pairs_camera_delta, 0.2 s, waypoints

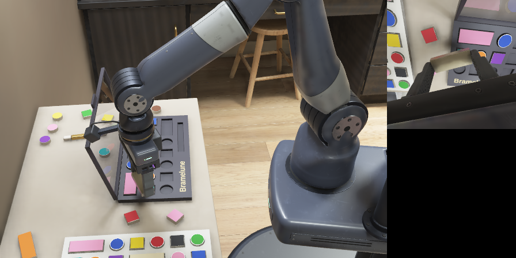R -108 105 984, 1 77 64, -43 -58 70, 66. Base. Camera 781, -1 -77 -64

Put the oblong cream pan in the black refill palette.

position x=+7 y=-27 z=+46 rotation rx=+0.1 ry=+5.9 rz=+5.2 grip=-6
